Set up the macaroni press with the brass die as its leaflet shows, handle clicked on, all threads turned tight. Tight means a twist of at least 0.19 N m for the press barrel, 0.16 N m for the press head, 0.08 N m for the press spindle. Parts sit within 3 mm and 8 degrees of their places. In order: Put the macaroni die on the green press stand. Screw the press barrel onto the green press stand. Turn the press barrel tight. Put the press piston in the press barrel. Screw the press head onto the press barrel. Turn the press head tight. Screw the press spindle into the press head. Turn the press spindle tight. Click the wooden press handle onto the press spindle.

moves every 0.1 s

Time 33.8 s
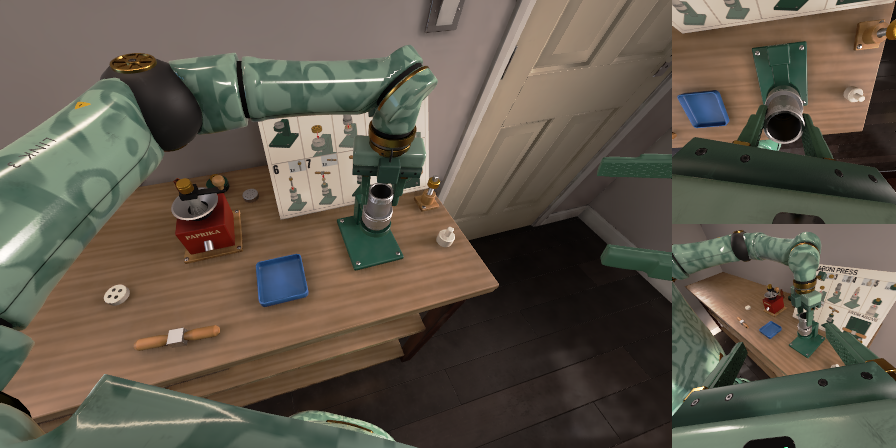C552 R567551294417534545544491589110e614592230 L522598339500600500600500492046e452537319

L501499499501557500500e501494500
L501499499501556500500
L501499499501556500500
L501499499501556501500
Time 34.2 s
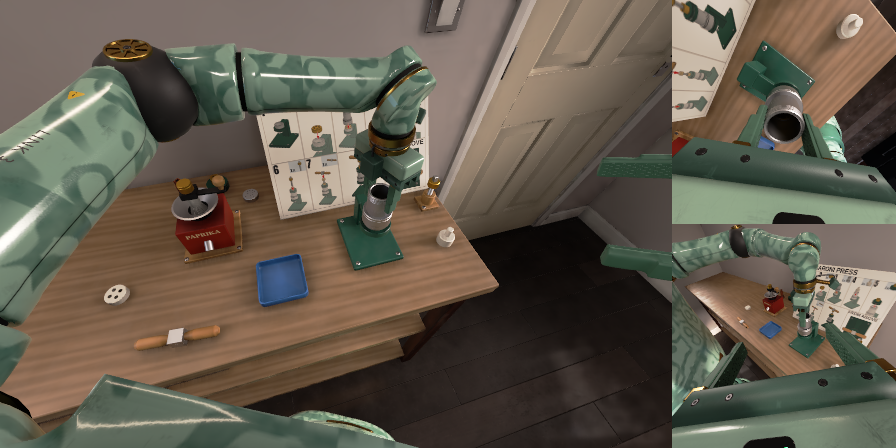C552 R567551294417534545544491589110e614592230 L522598339501600500551499414046e452534319

L501499499501556501500
L501499499501556500500
L501499499501556500500
L501499499501556500500
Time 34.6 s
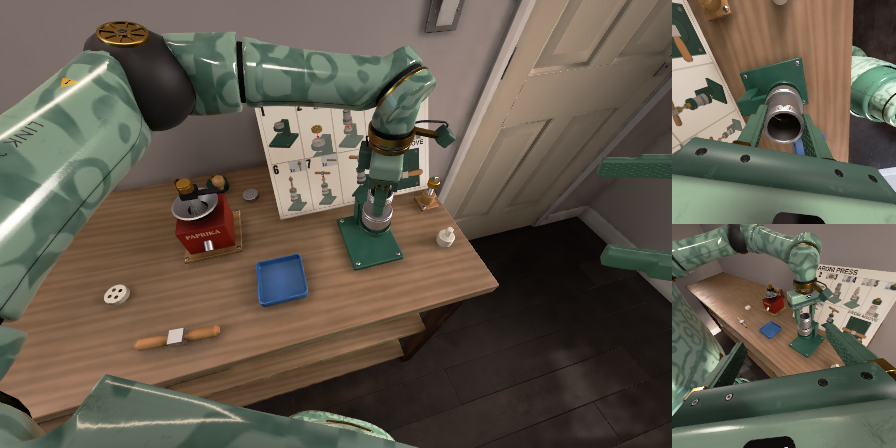C552 R567551294417534545544491589110e614592230 L522598339500600499480499402046e453530319

L501499499501556500500
L501499499501556500500
L501499499501556500500
L501499499501556500500
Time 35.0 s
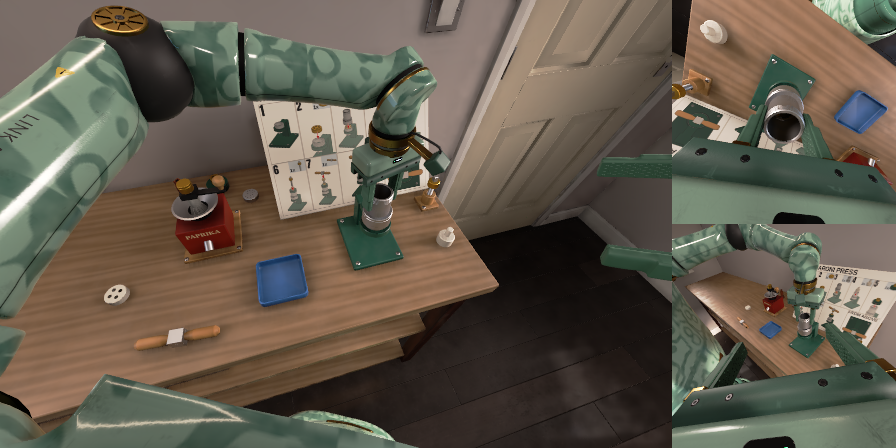C552 R567551294417534545544491589110e614592230 L522598339500600499408499460046e454527318

L502499499501556500500
L502499499501556500500
L502499499501542500500
L501498499500519500500
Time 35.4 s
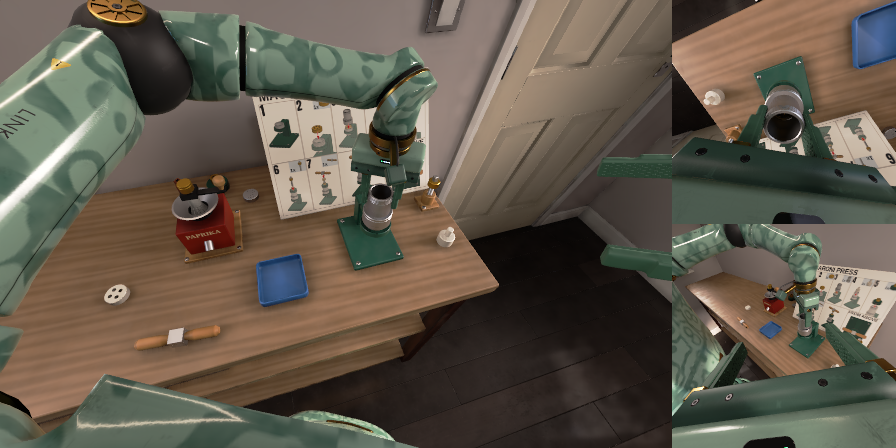C552 R567551294417534545544491589110e614592230 L522598339500600500406500534046e455526318

hold
hold
L500499499500500500500
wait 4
L500499499500500500500
hold
hold
hold
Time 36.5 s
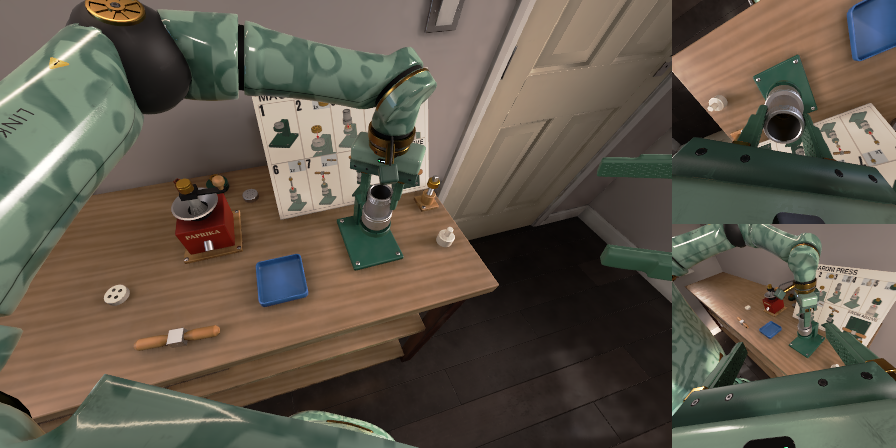C552 R567551294417534545544492589110e614592230 L521598339500600500408500539046e454525318

L500499499500500500511
hold
hold
hold
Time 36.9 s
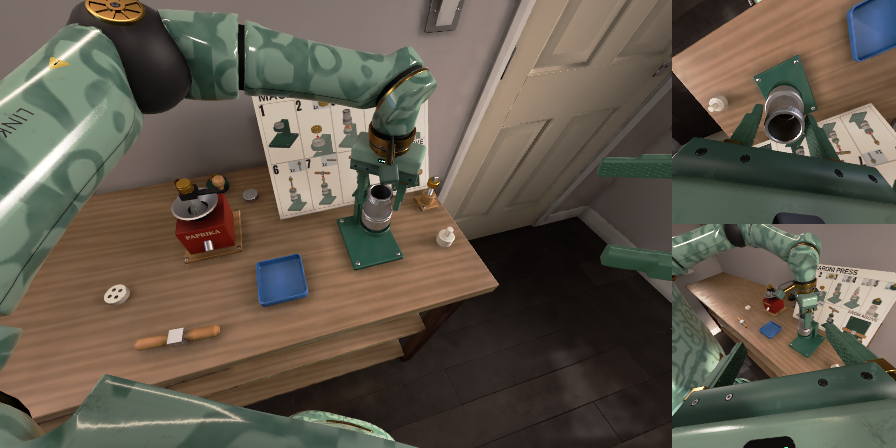C552 R567551294417534545544491589110e614592230 L522598339500600500408500539057e454525318

L499500500500492500500
L500499500500471500500
L500499499500452500500
L500499499500445499500
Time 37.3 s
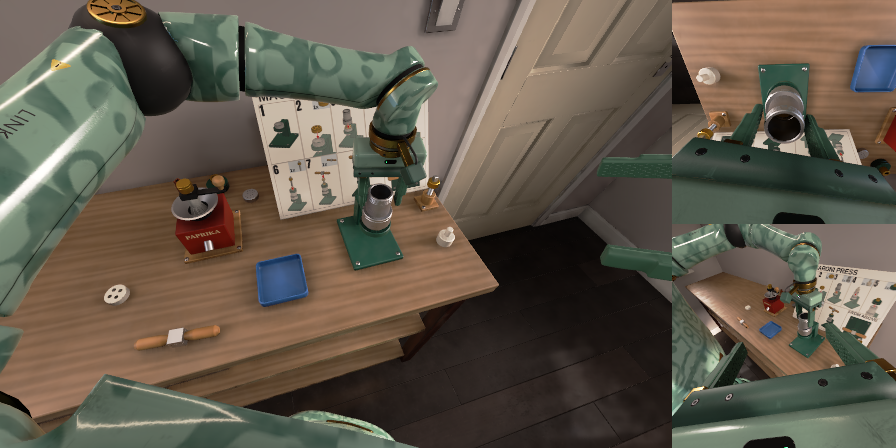C552 R567551294417534545544491589110e614592230 L522598339500600500400500500057e454526318

L500500499500444499500
L500500499500444500500
L500499500500444500500
L500499500500444499500
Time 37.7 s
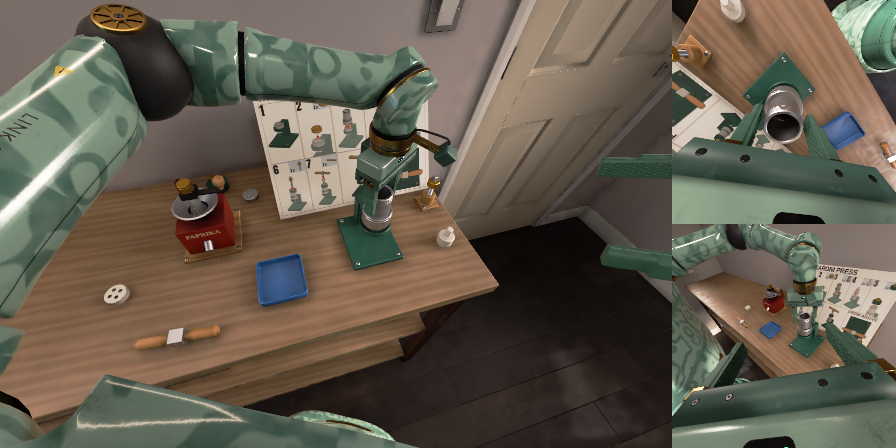C552 R567551294417534545544491589110e614592230 L522598338500600500434500425057e454528318

L499500500500444499500
L499500499500444499500
L500500499500444500500e498509501
L500499499500444500500
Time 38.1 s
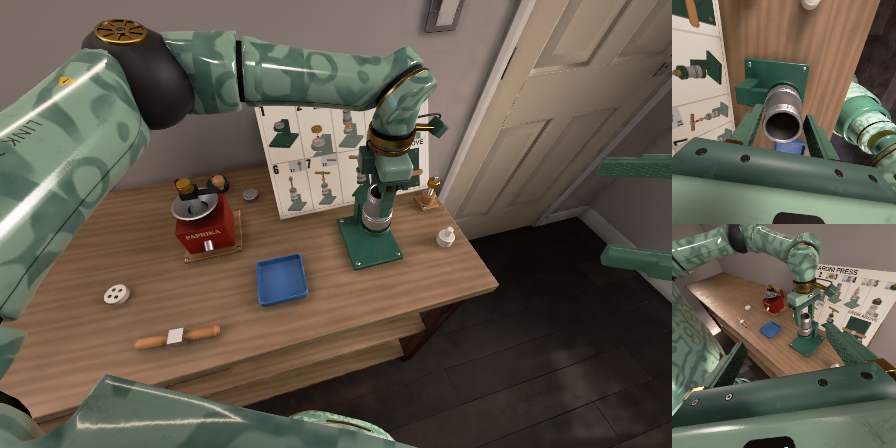C552 R567551294417534545544491589110e614592230 L522598338500600500512500401057e453530319

L500500500500444500500
L499499500500444499500
L499500499500444499500
L500500500500444500500
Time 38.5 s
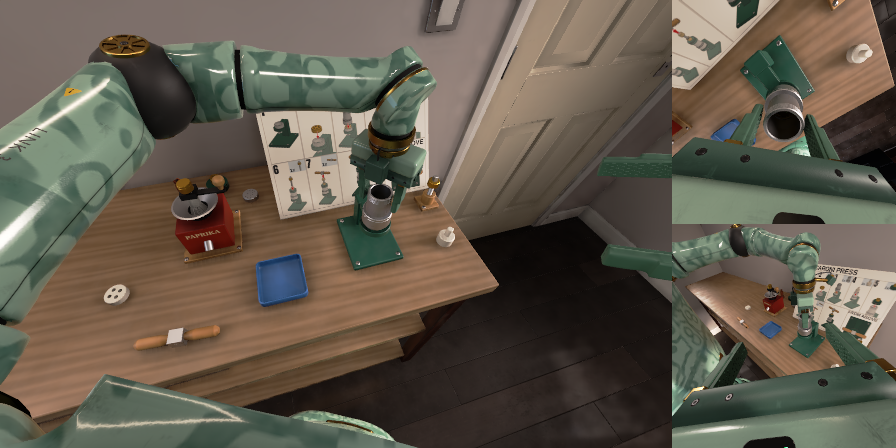C552 R567551294417534545544491589110e614592231 L522598338500600500588500452057e452533319

L500500500500444500500
L500500499500444499500
L499500499500444499500
L499499500500444500500
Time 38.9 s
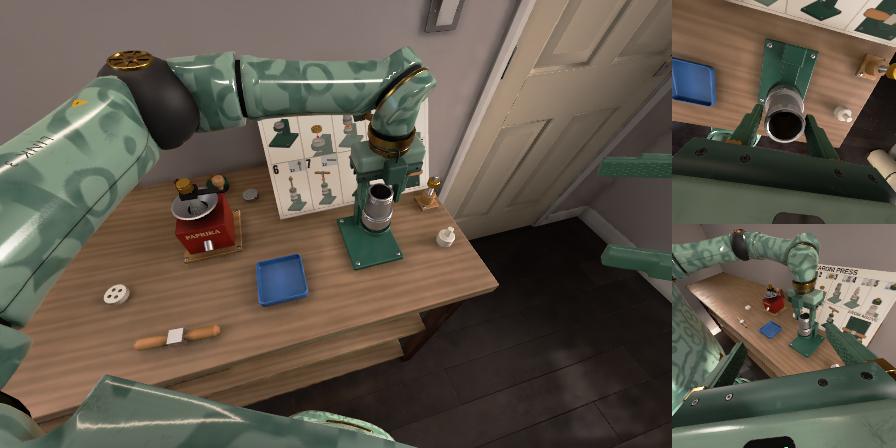C552 R567551294417534545544491589110e614592230 L521598338500600500594500534057e452537319

L500499500499445500500e502512500
L500500499499444500500
L500501499500444500500
L500500500500444500500
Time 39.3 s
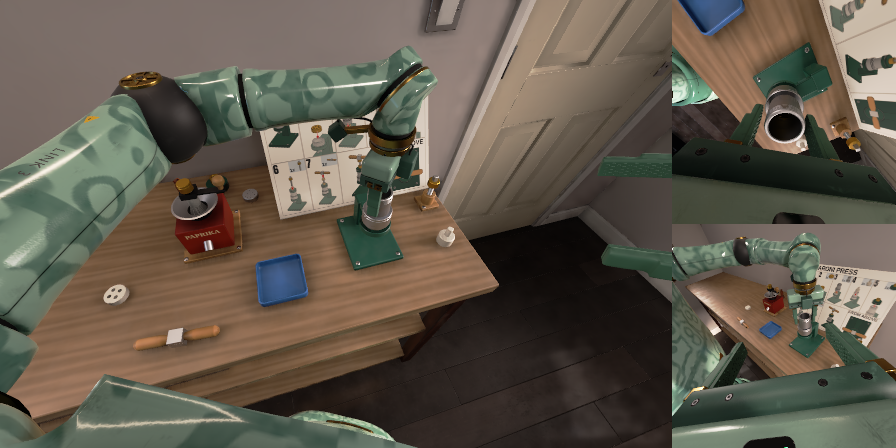C552 R566551294417534545544491589110e614592230 L522598338500600500537500593057e452541319

L500499499500444499500
L499499499500444499500
L499500500500451500500
L500500500500472500500
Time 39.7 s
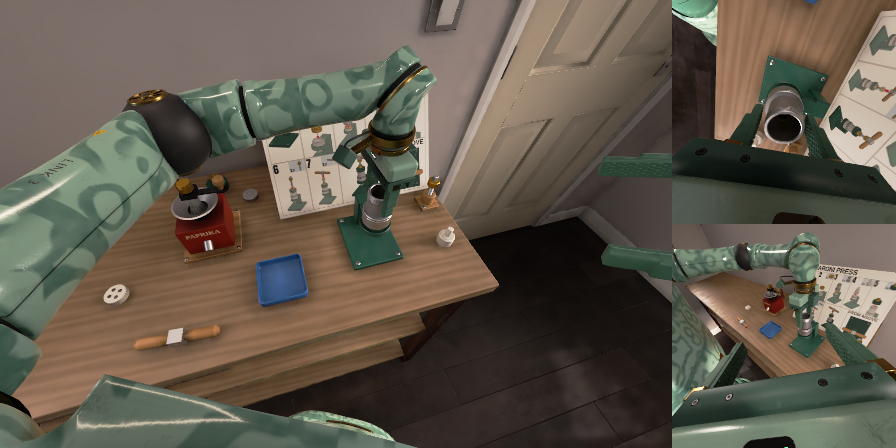C552 R567551294417534545544491589110e614592231 L521598338500600500468500595057e452546319

hold
hold
L499500499500501500475
hold
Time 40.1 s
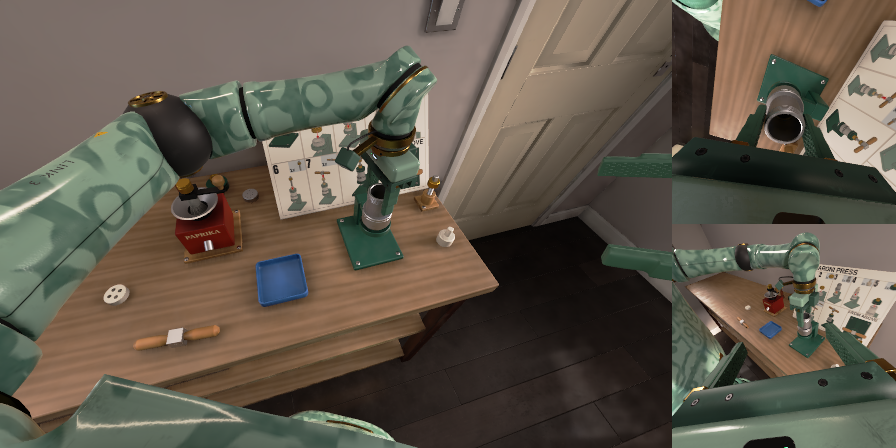C552 R566551294417534545544491589110e614592230 L521598339500600500461500592046e452546319

hold
hold
hold
L500500499500517500500
L500500499500540501500
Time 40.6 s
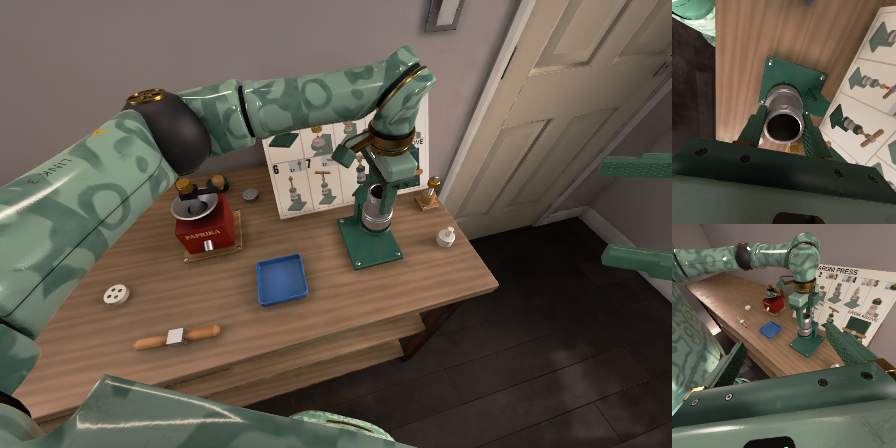C552 R566551294417534545544491589110e614592231 L522598339500600500479500598046e452546319

L500500499500553501500
L500500499500556501500
L500500499501556501500
L500500498501556501500
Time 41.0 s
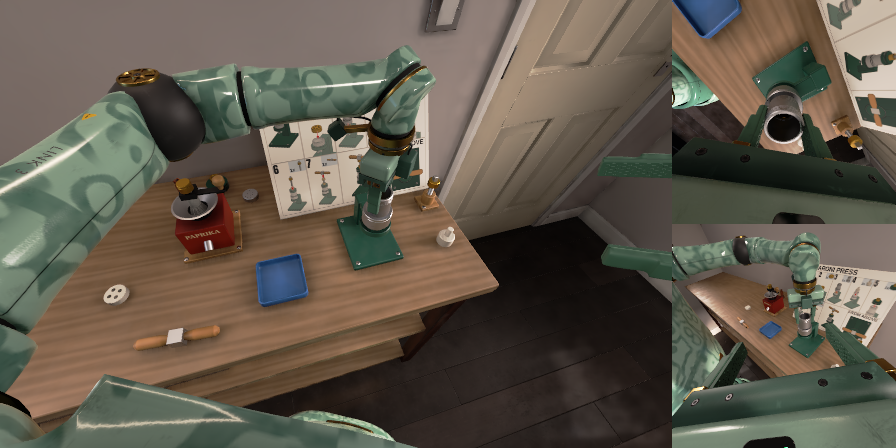C552 R566551294417534545544491589110e614592230 L522598339500600500549500587046e452541319

L500500498501556501500
L500499498501556500500
L500499498501556500500
L500499498501556500500e501494500
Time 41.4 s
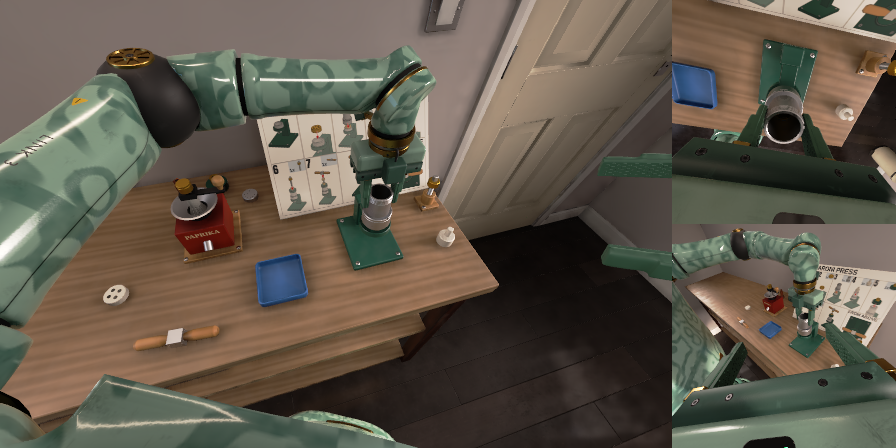C552 R566551294417534545544492589110e614592230 L521598339500600500598500521046e452536319

L500499498501556500500
L500499498501556500500
L500499498501556500500
L500499498501556500500
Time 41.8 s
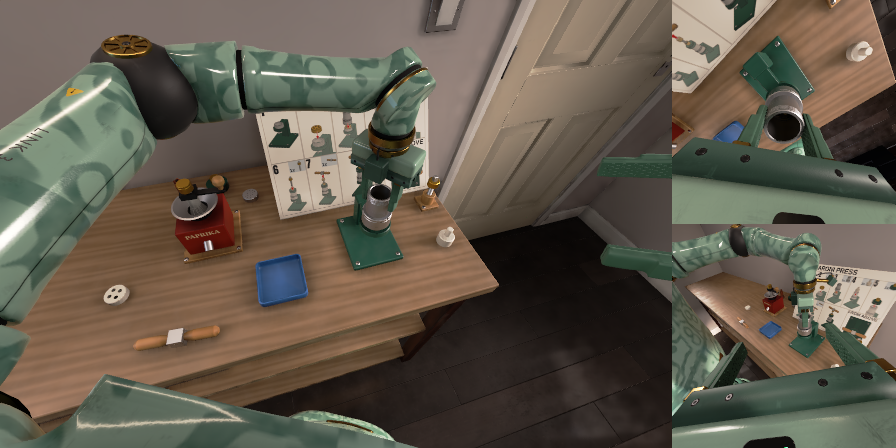C552 R566551294417534545544492589110e614592230 L522598339500600500574500433046e452533319

L499499498501556500500
L499499499501556500500
L499499499501556501500
L499499499501556501500
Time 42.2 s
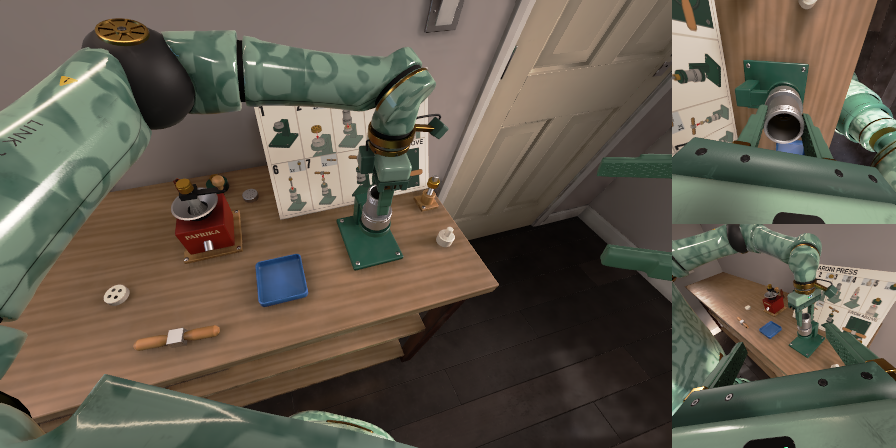C552 R566551294417534545544492589110e614592230 L522599339500600499498499400046e453530319

L499499499501556500500
L499499499501556500500
L499499500502556500500
L499499500502556500500
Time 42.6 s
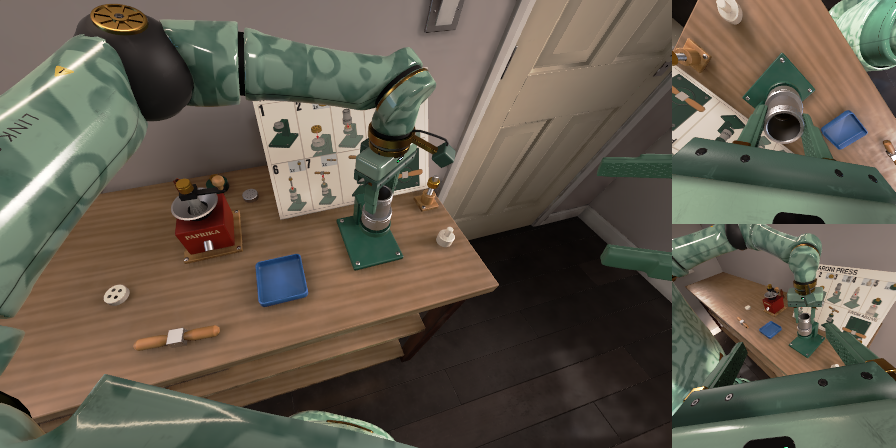C552 R566551294417534545544492589110e614592230 L522599338500600499424499435046e454527318

L499499500502556500500
L500499500501556500500
L500499500501556500500
L500499500501556500500
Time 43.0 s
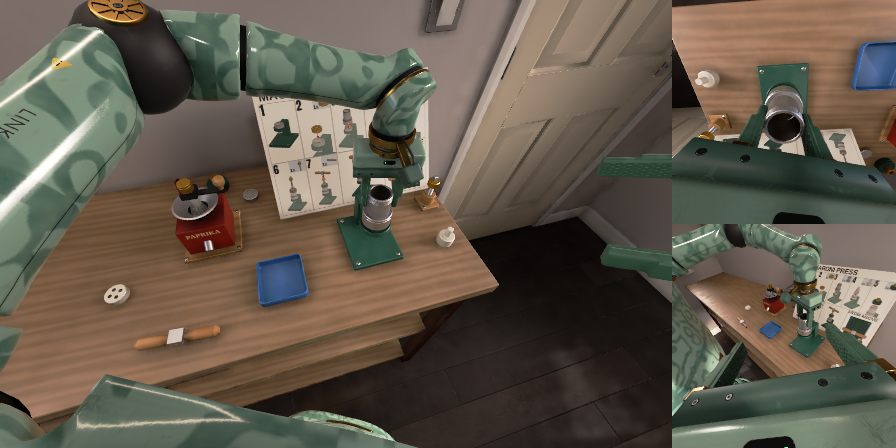C552 R567551294417534545544491589110e614592230 L522599338499600499401500514046e455525318

L500499500501539500500
L500499500501517499500
hold
hold
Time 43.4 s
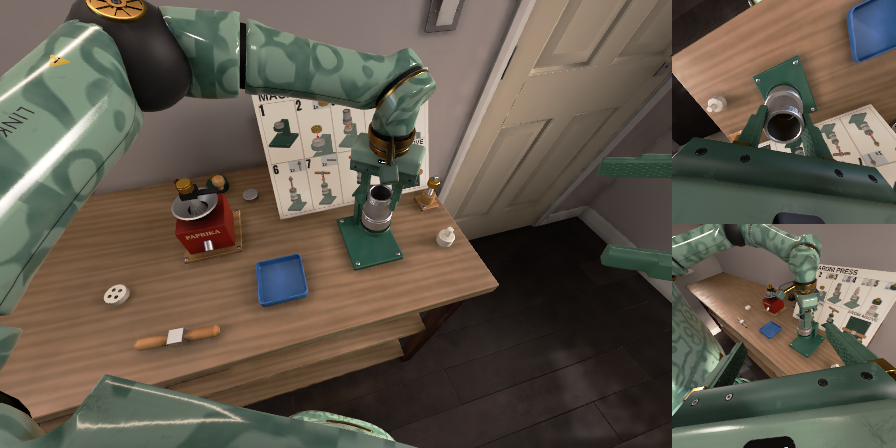C552 R567551294417534545544491589110e614592230 L521599338499600499408500538046e455525318

L500499500501499499511
hold
hold
L500500500500484500500
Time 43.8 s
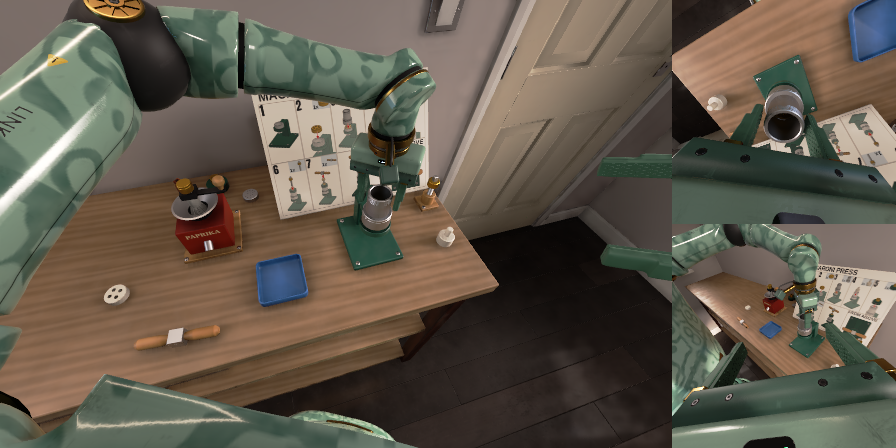C552 R567551294417534545544491589110e614592230 L521599339500600500407500538057e454525318

L500500499500461500500e498506501
L500500498500447500500
L500500499500444499500
L500500500500444499500
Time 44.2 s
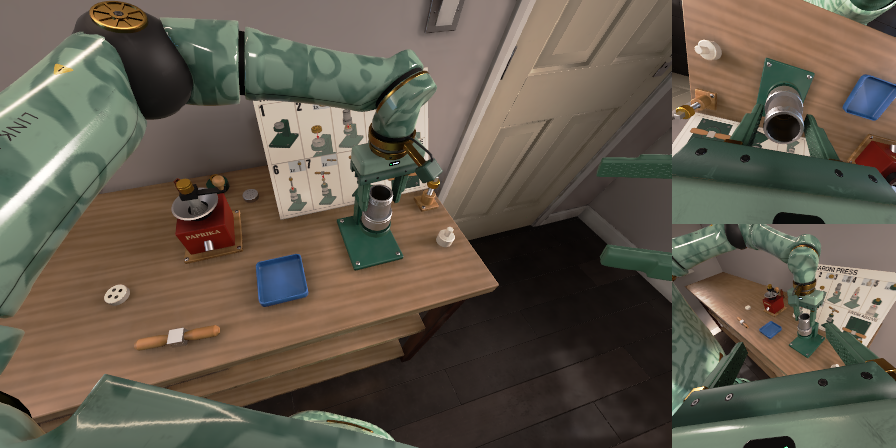C552 R567551294417534545544491589110e614592230 L522599338500600500405500469057e454527318

L500499500500444499500
L500499500500444500500
L499500499499444500500
L500500499500444499500
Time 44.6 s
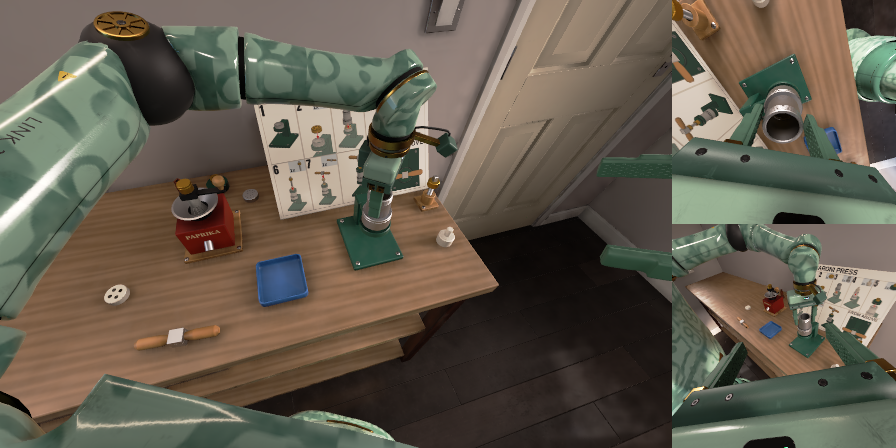C552 R566551294417534545544491589110e614592230 L522599339500600500470500405057e453529319

L500499500500444499500
L499500499500444500500
L499500499500444500500
L500500499500444499500e497509501
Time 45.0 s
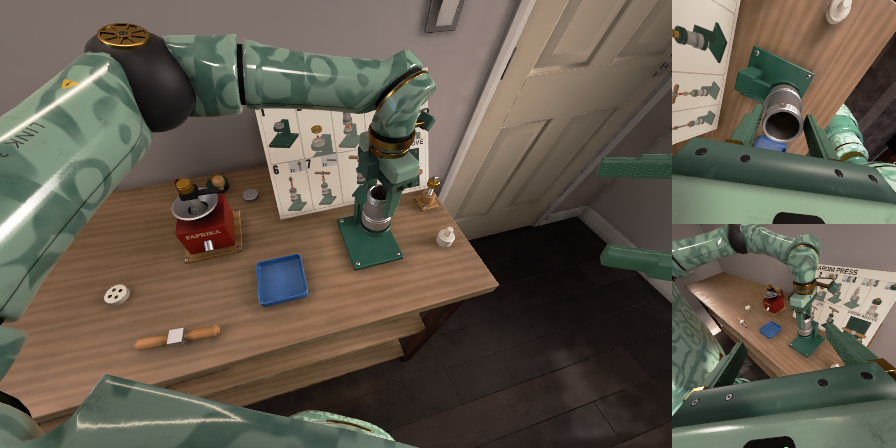C552 R567551294417534545544491589110e614592230 L521599338500600500551500414057e453531319

L500499500500444499500
L499500500500444500500
L500500500500444500500
L500500500500444500500
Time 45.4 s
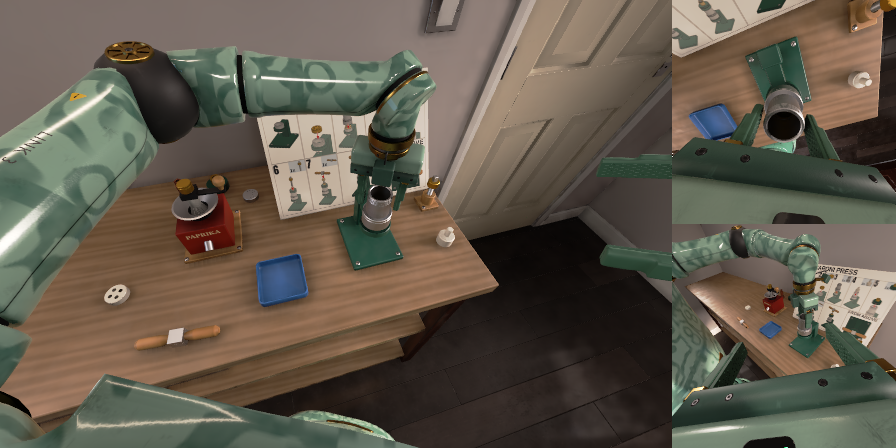C552 R567551294417534545544491589110e614592230 L522599338500600500598500482057e452535319

L500499499500444499500
L499499499500444499500e499512501
L499500500499444500500
L500500500499444500500
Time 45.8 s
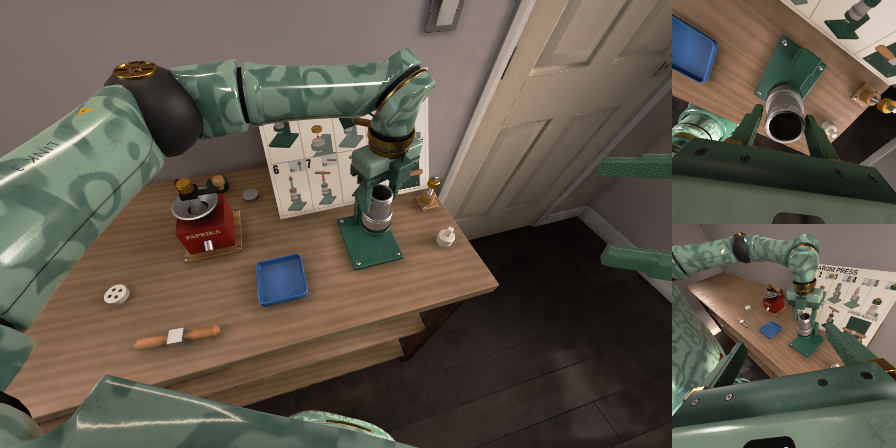C552 R567551294417534545544492589110e614592230 L521599339500600500585500553057e452539319

L501500499500444500500
L500500499500444500500
L499500499500445500500
L499499500500445500500
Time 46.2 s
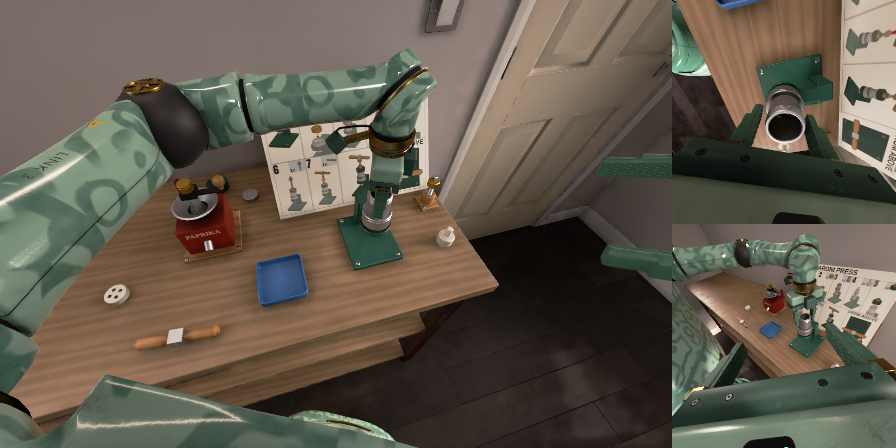C552 R567551294417534545544491589110e614592230 L522599338500600500506500600057e452543319

L500500500500445499500
L500500500500461499500
L499500499500483500500
hold
